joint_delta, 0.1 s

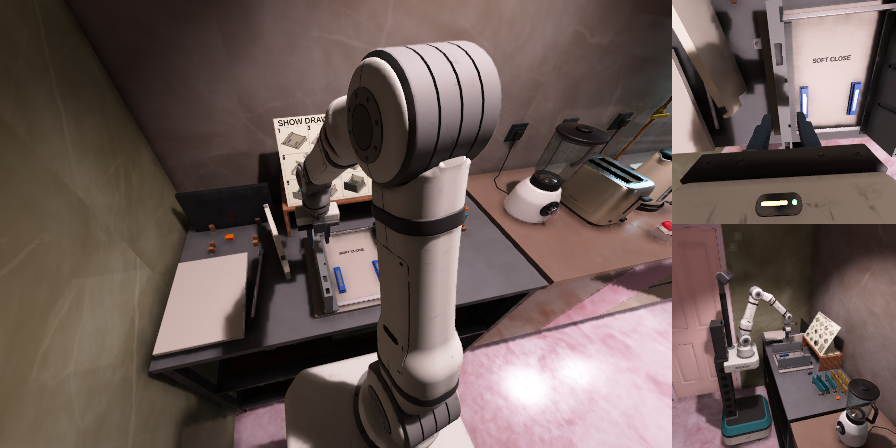R joints -11 14 122 0 44 11, 471 83 193, 1 0 -100, 0 -100 0, 36. Torso joints 566. Base. Camera 2 133 739, 68 -15 -71, -21 -98 0

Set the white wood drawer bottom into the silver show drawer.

R500498498500505500500 B500500500
